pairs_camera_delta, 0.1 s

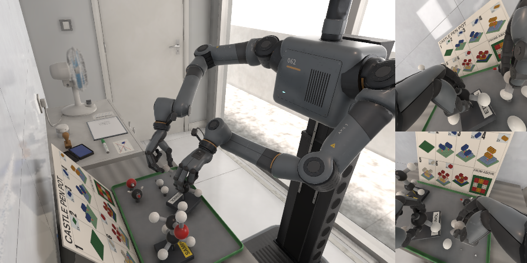R -119 129 951, 45 88 15, -84 47 -27, 19, tips 17 29 123, 25 65 124, 6 65 124, -14 43 56. L -46 181 874, -25 92 29, 53 -12 84, 32, tips 16 -22 124, 26 -69 125, 6 -71 125, -14 -43 56. Base. Camera 1481, 2 -88 -47

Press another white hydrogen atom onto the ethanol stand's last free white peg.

R: position x=+0 y=+0 z=+0 grip=-15 thumb thumb_x=+3 thumb_y=+26 thumb_z=-10 index index_x=-1 index_y=-15 index_z=-5 middle middle_x=+0 middle_y=-13 middle_z=-6 ring ring_x=+0 ring_y=+0 ring_z=+0 | L: position x=+0 y=-7 z=-4 rotation rx=-0.1 ry=+8.7 rz=+4.9 grip=-15 thumb thumb_x=+3 thumb_y=-28 thumb_z=-9 index index_x=-1 index_y=+11 index_z=-3 middle middle_x=+0 middle_y=+13 middle_z=-4 ring ring_x=+0 ring_y=+0 ring_z=+0 | base forward=+0 left=+0 turn_left=+0.0
